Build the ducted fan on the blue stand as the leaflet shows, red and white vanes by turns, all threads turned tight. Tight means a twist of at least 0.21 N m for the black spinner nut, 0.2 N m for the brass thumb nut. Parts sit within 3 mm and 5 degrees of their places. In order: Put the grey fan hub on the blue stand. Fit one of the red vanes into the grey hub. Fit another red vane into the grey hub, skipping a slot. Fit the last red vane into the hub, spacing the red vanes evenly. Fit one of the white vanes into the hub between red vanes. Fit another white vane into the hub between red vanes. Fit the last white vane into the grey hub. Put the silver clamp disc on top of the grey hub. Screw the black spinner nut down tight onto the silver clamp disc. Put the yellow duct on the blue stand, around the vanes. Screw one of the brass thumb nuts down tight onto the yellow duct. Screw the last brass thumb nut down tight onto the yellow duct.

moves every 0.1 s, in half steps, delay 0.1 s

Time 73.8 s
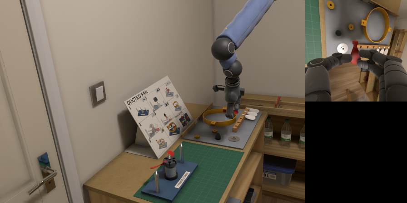C521 R580641564511590542543458580013t500478658i515515660m485513659e631506594

R418490401499508497500e366484433
R420498398499508497500e373488427
R416490398498508499500e380486419
R416490398499508497500e388492417
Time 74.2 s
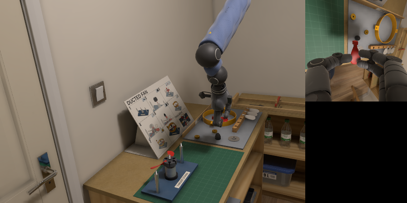C521 R560639541516590541547457577013t500478658i515515660m485513659e595501575

R417492396499508497500e395498412
R415492395500510500500e401496408
R415490395500510500500e410496408
R414490397498508499500e416498402
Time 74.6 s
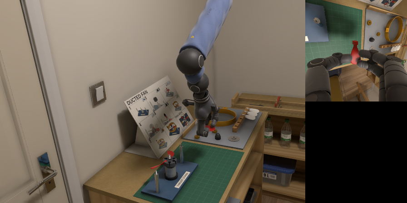C521 R542638520520590540552456573013t500478658i515515660m485513659e572499555

R417494396499508497500e421502400
R416498398501508498500e426506399
R419508399500508500500e430510392
R435540417e436506388
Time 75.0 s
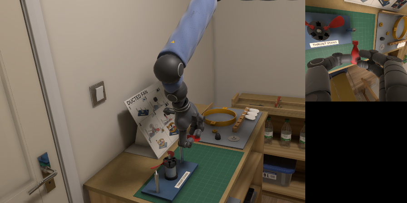C521 R524638498524589538555455570013t500478658i515515660m485513659e555500532

R453564442500504500500e444498387
R477562470e462498417
R494544490e481496454
R502520501e493498483
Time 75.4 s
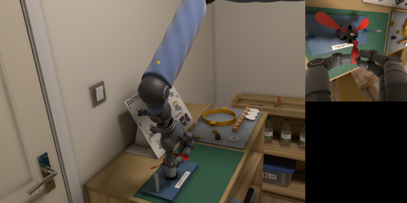C521 R515650488526589538557454568013t500478658i515515660m485513659e546499513

Re499500497
hold
hold
hold
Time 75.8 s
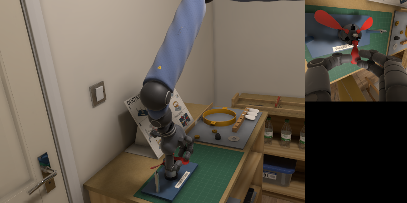C521 R515652488525589537557455569013t500478658i515515660m485513659e546499513

R502498496
hold
hold
hold
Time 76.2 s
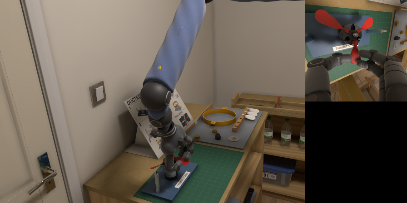C521 R515652488525589537557455569013t500478658i515515660m485513659e546499513

hold
R500498496500502500500
R500500496502504501500
R499502497
R499502497
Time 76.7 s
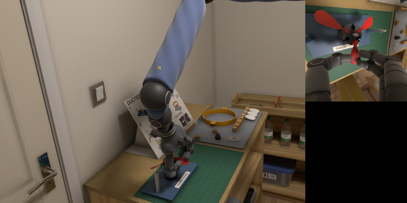C521 R515652488526589537558455567013t500478658i515515660m485513659e546500513

R501502498
R502504496
R502506496
R502506496
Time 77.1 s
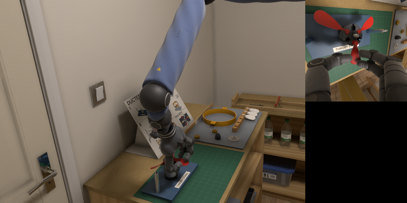C521 R515653488526589537558455567013t500478658i515515660m485513659e546501512

hold
hold
hold
R501502498
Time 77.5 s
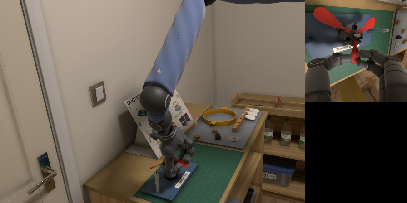C521 R515654488526589538558455567013t500479658i515515660m485513659e546501512

R501508498
R501510498
R500508496498500499500i500496499
R498504495t500501500i500498500
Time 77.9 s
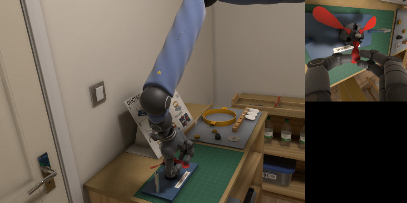C521 R515656488526589538559455567014t500479658i515517660m485513659e546503512

R497498494t500499500i500499499m500501500
R497498494t500497500i500500499m500503500
R498498495t500496500i500502499m500504500
Rt500495500i500505499m500506500
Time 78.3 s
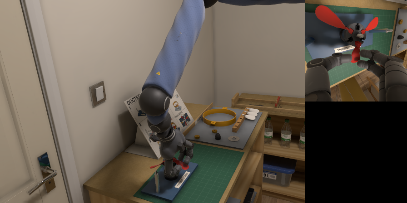C521 R514656487526589537558455568017t500477659i515518660m485515659e545503512

Rt500493500i500509500m500510501
Rt500497500i500507500m500509501
hold
Rt500501500m500503500
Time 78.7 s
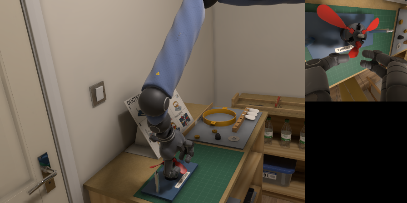C521 R514656487526589537558455568031t500471658i515525660m485523660e545503512

hold
Rm500501500
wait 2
R502500496506496510500t500498500i500502500m500503500
R502502496512492520500
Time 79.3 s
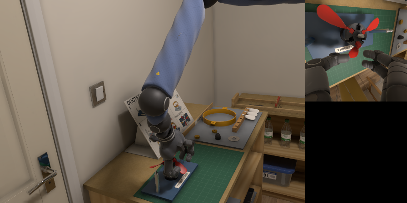C521 R514656487525589537559455568032t500472658i515527660m485526660e545503512

R502504496515488528500i500502500
R502506496516488531500
R502508496516486533500
R502508496518486534500
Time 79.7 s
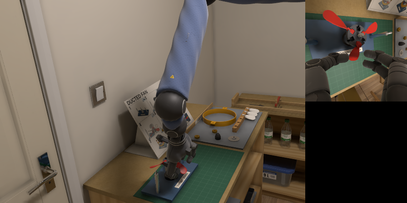C521 R514658487501587549562461568037t500470658i515529660m485529660e544501508

R501508498518486534500
R501510498517486532500
R501508498517488529500e483526446
R502506496514490525500e485524447
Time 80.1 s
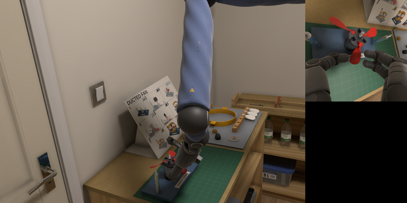C521 R513660488477578558564467570037t500470658i515529660m485529660e541504498

R502502496508494515500
R504502497
hold
hold
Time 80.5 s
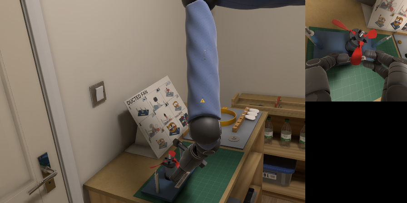C521 R513660488470574560564469570037t500470658i515529660m485529660e540506494

hold
hold
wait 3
R501496498502504501500t500502500i500499500
R501496498502508501500t500504499i500498499m500498499
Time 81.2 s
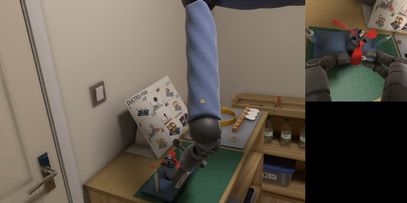C521 R513661488470574560564469570037t500470658i515529660m485529660e540506494

R501496498502510501500t500504500i500497500m500497500
R500496496502510501500t500504500i500495500m500495500
hold
R502496496501502503500t500506500i500492500m500492500
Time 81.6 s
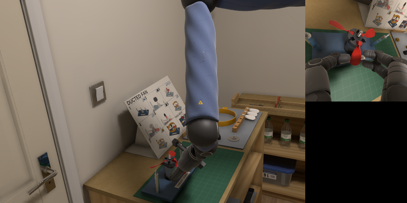C521 R513660488474573563569469565028t500475658i515525660m485526660e539508492

R504494497501502503500i500497500
R502492496t500499500m500499500
Rt500500499i500497499m500499499
Rt500501499m500498499
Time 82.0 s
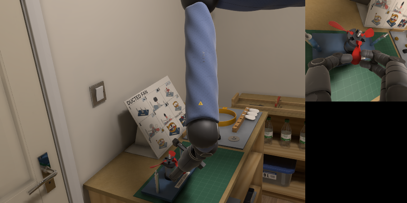C521 R513659488474573563570469564021t500478658i515521660m485520660e539507492

Rt500503499i500496499
Rt500504501i500501501m500496501
Rt500499501i500501501
Rt500499500m500501500
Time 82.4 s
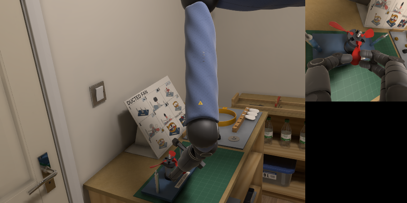C521 R513659488474573564570469564017t500479658i515519659m485518659e539507492

Rt500501499i500498499m500500499
Rt500504499i500496499m500498499
R502496496t500504499m500498499
R502494496
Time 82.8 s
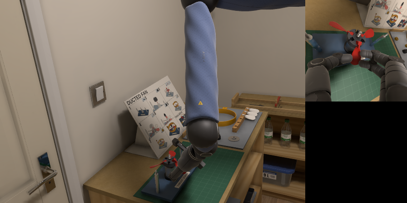C521 R513659488474573564570469564016t500479659i515518660m485518660e539507492

R503490495498502499500m500498499
R505490496496502495500
R504488497493502487500
R504486497489502478500
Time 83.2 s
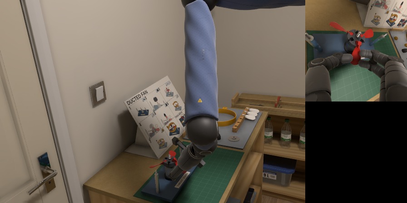C521 R513658487475574563570469564016t500479659i515518660m485518660e540506493

R502482496484502474500
R501482498483502471500
R499482497483504471500
R499484497483504468500
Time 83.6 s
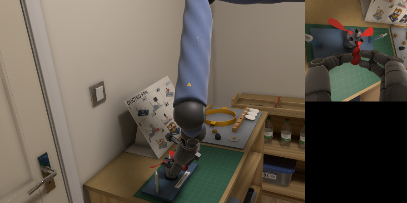C521 R514655487492584554564463567016t500479659i515518660m485518660e544500506

R498484499483502468500
R498486499483500471500e510496528
R499486497484500474500e507496517
R498488499487500477500
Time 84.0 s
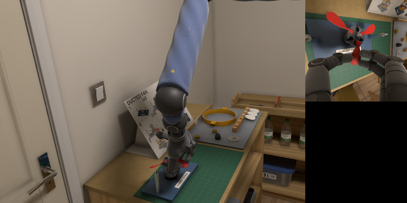C521 R514653487509589545557459571016t500479659i515518660m485518660e546498511

R498490499490502484500
R499494497495502488500
hold
R502498496
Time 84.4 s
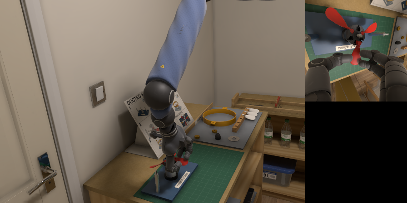C521 R514652487522590538552457574016t500479659i515518660m485518660e546498512

hold
hold
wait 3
R501500498498498499500
R501502498
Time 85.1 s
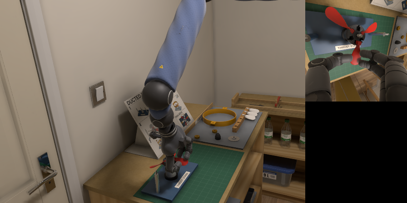C521 R514652487522590538552457574016t500479659i515518660m485518660e546498513

R501502498
R502502496
R502502496
R502504496
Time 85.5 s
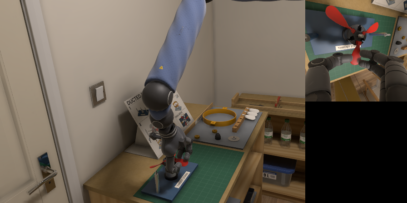C521 R514653487522590537551457574016t500479659i515518660m485518660e546499513

R501504498
R501504498
R501502498
R502500496
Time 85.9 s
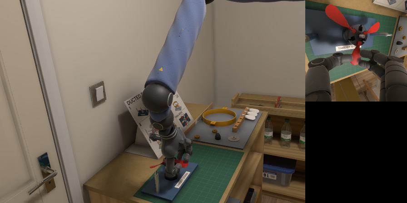C521 R514654487522590537551457574016t500479659i515518660m485518660e546500513

hold
hold
R501502498499502502500
R501504498
R501506498
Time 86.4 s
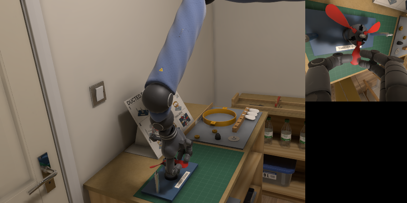C521 R514655487522590537552457574016t500479659i515518660m485518660e546500513

R502504496
R502502496
hold
hold
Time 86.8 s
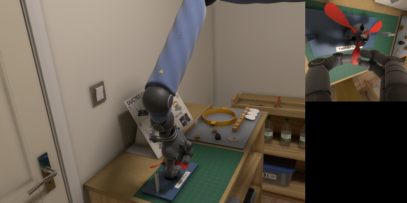C521 R514656487521591537552458574016t500479659i515518660m485518660e546501513

hold
R503498499502494501500
R504500500502490501500
R504500500501488498500
R504500502501490498500
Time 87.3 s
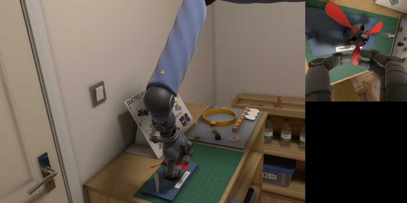C521 R514656487519590538549457576016t500479659i515518660m485518660e546501512

R503498499500492500500t500502498i500499499m500500499
R504496497t500499499i500502500m500502500
Rt500493501i500508500m500508500
R501496498t500492501i500509500m500509500
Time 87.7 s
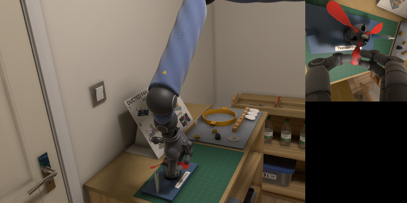C521 R515656487518590539545457579017t500479658i515519660m485519660e546500513

Rt500494500
Ri500503500m500503500
hold
hold
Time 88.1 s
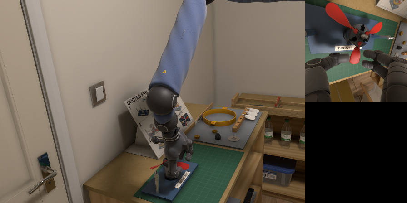C521 R514656488518590539545457579033t500472659i515527660m485527660e546500513

hold
R499482493
R498460490
R504426500
R518406518
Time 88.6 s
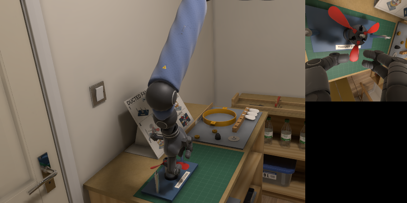C521 R514648487518590539545457579033t500472659i515527660m485527660e547494514

R545422553499500502500e539432563
R571458584498498504500e553448588
R585486601498496504500
R586498603496496503500
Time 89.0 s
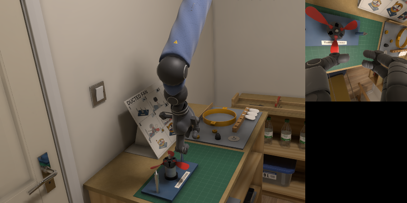C521 R527638503514591538544460580033t500472659i515527660m485527660e558481531

R586502603497496501500
R586504599498496504500e575488598
R588504600498496504500e583488597
R588502600498496504500e590492596
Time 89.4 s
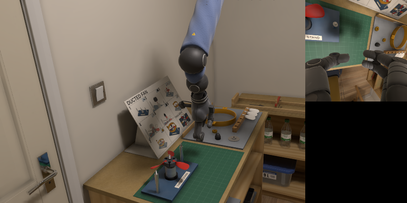C521 R545639525511592537543462582033t500472659i515527660m485527660e575478552

R587502602498496504500e599494596
R586504599e606498596
R580504593498498504500e612508592
R572502582498496504500e621522592
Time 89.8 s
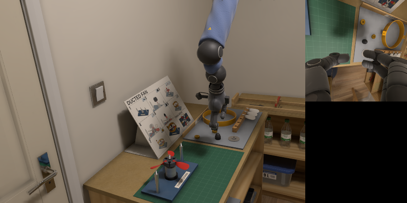C521 R563641546507593535542465584033t500472659i515527660m485527660e597477572

R571502580499496502500e629530590
R569502579499496502500e637534583
R569502581498498504500e643536572
R568502578498498504500e651534565
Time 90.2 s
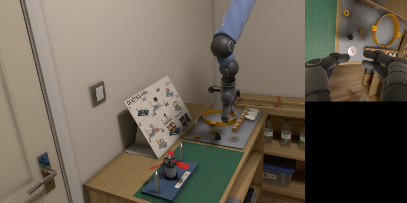C521 R578642564505594533540468586033t500472659i515527660m485527660e626483590

R566502577498496504500e649538555
R566502577e656542547
R566502577499498502500e659542537
R567504575498498504500e658544526
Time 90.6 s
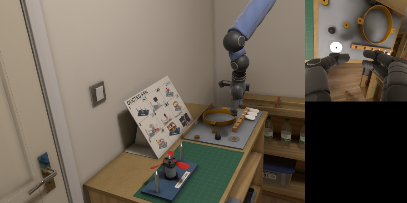C521 R592643581502595532539470587033t500472659i515527660m485527660e659491599

R568500578500496504500e655544515
R569502579501496503500e655548506
R570508582498496504500
R575524586498496504500
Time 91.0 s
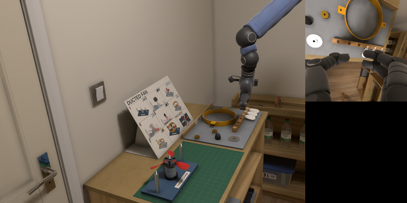C521 R607644599499595530537472589033t500472659i515527660m485527660e692500601

R570546582498498504500
R550576555499498502500
R527588530501498503500
R506570510e485522503
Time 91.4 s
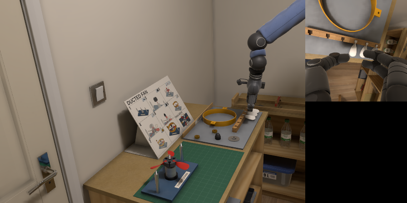C521 R618659612497596529536474590033t500472659i515527660m485527660e705509599

R501540498e492520503
R501514494e499514502
hold
R500496496
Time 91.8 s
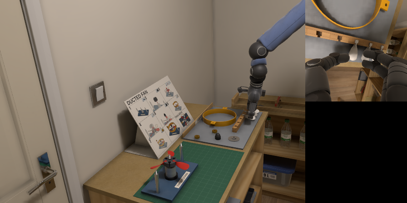C521 R618665612497596529536474590033t500472659i515527660m485527660e704511599

R499496497500500500500
R499498497
hold
hold
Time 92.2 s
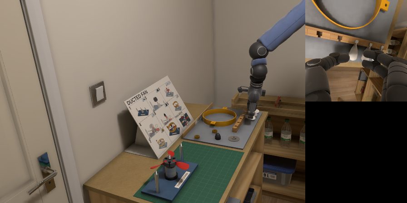C521 R618665612497596529536474590033t500472659i515527660m485527660e704511599

hold
R500512496e492510503
R497526496e487518504
R497530496500498500500e483518502
